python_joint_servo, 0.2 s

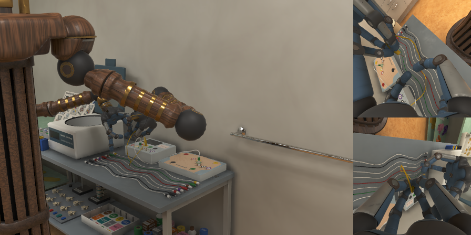R joints 63 65 -101 127 83 -59 16, 512 -37 234, 0 67 -75, 71 52 47, 5, tips 0 -10 178, 12 0 178, -1 14 179, -13 1 178. L joints 70 48 -98 124 78 -71 50, 511 41 200, 0 -71 -71, -100 1 0, 12, tips 0 16 163, 146 0 158, 0 -16 163, -146 0 157. Torso joints 432. Base. Camera -650 -1413 755, 71 66 -24, 68 -73 -1
right.servo_j([1.100, 1.142, -1.757, 2.219, 1.453, -1.033, 0.280])
right.gripper.move(0.005)
right.move_thumb(0.000, -0.010, 0.178)
right.move_index(0.012, 0.000, 0.178)
right.move_middle(-0.001, 0.014, 0.179)
right.move_ring(-0.013, 0.001, 0.178)
left.servo_j([1.218, 0.839, -1.710, 2.173, 1.364, -1.244, 0.881])
left.gripper.move(0.012)
left.move_thumb(0.000, 0.016, 0.163)
left.move_index(0.146, 0.000, 0.158)
left.move_middle(0.000, -0.016, 0.163)
left.move_ring(-0.146, 0.000, 0.157)
torso.move(0.432)
base.move(0.000, 0.000, 0.000)

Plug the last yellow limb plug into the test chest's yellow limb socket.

right.servo_j([1.124, 1.190, -1.745, 2.175, 1.507, -1.063, 0.211])
right.gripper.move(0.000)
right.move_thumb(0.000, 0.027, 0.148)
right.move_index(-0.037, 0.000, 0.131)
right.move_middle(0.000, -0.037, 0.131)
right.move_ring(0.036, 0.000, 0.131)
left.servo_j([1.264, 0.869, -1.686, 2.184, 1.427, -1.273, 0.848])
left.move_thumb(0.000, 0.015, 0.163)
left.move_index(0.146, 0.000, 0.157)
left.move_ring(-0.146, 0.000, 0.158)
